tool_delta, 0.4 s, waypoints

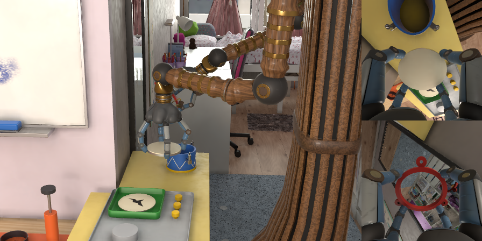R -49 601 2110, -74 65 16, -60 -75 28, 129, tips 0 -76 179, 74 0 179, 0 72 179, -74 0 179. L -62 686 1699, -1 100 -1, 99 1 17, 122, tips 0 73 179, 70 1 179, 0 -69 178, -72 2 179. Camera 829, 0 32 95, 100 0 0

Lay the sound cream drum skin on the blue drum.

R500500500500500500485t500512499i473502497m500475496r528504496 L557526499500501500485t500488499i478500497m500519497r522500497
